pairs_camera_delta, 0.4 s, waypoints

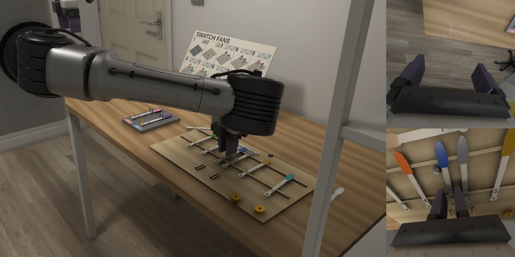R 100 59 1003, 0 90 44, 64 34 -69, 18. L -462 -380 1305, 0 90 44, 63 34 -70, 94. Base. Camera 538, 0 -90 -44

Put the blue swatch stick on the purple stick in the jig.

R: position x=-1 y=+14 z=+7 rotation rx=+0.0 ry=-0.2 rz=+0.4 | base forward=+0 left=+0 turn_left=+0.0
